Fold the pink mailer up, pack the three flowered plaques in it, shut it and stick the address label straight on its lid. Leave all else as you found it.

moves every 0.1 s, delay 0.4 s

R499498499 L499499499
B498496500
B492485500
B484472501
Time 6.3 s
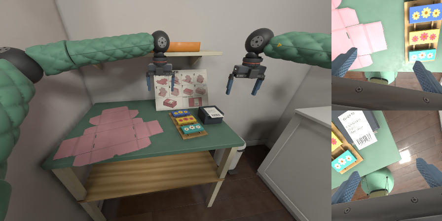C530 R588554380500600500600500492110e671519287 L490554395500600500600500492110e374515348

B478461501
B475454501
B473451500
B475454500
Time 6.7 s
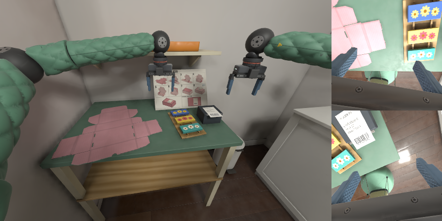C530 R588553380500600500600500492110e671519287 L491555395500600499600500492110e375515348

B479461500
B485473500
hold
hold
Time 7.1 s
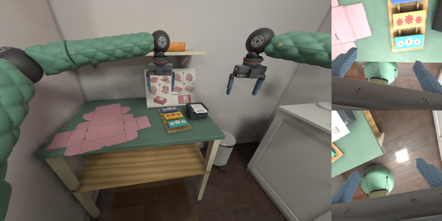C530 R588553380499600500600501492110e668519289 L491554395500600500600500492110e372515350

hold
hold
hold
hold
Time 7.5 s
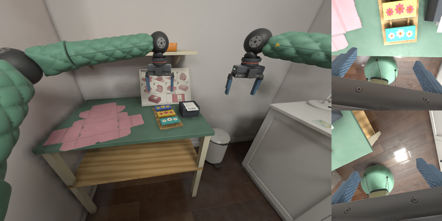C530 R586553381500600500600500492110e669518289 L489554396500600500600500492110e372516348

hold
hold
hold
hold
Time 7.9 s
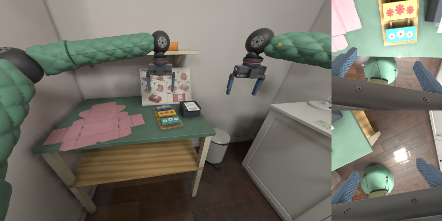C530 R588554380500600500600500492110e671519287 L491554395500600500600500492110e375515348

hold
hold
R499495499 L499496499
R498492499e497494506 L498492499e503497503
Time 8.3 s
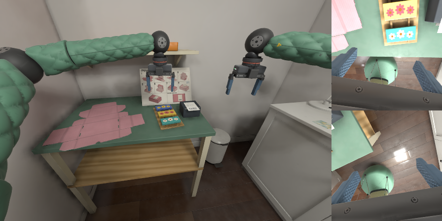C530 R588553380500600500600500492110e671519287 L490554395500600500600500492110e375515348

R498488499e497490506 L498488499e503492503
R498485499e498487505 L499485499e504489504
R499483498e498486505 L499484499e504488504
R499479499e498481505 L499479499e504484504
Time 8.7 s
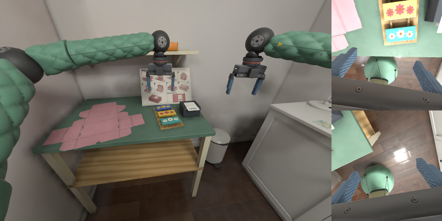C530 R588553381500600500600500492110e671519287 L490554395500600500600500492110e374515348

R499476499e497479506 L499476499e504481503
R499472499e497478506 L499473499e504480503
R499470499e497478506 L499471499e505480503
R499474499e497479506 L499475498e505481503
